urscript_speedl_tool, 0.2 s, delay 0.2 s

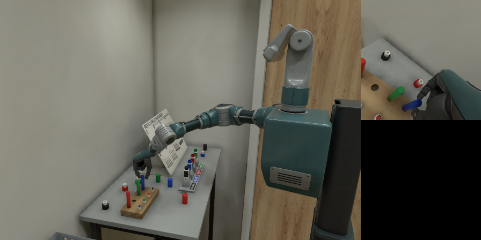R -162 524 996, 1 100 0, -97 1 24, 8, tips 15 30 125, 15 63 126, 7 43 74, -10 40 66, -21 39 60. Base. Camera 617, 0 26 97, 100 -1 0

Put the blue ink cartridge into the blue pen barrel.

speedl(in_tool([0.000, 0.000, 0.000, 0.00, 0.00, 0.00]), a=5)
rq_move(255)
set_thumb([0.000, 0.000, 0.000])
set_index([0.000, -0.006, -0.008])
set_middle([0.000, 0.000, 0.000])
set_ring([0.000, 0.000, 0.000])
set_little([0.000, 0.000, 0.000])
set_base([0.000, 0.000, 0.00])
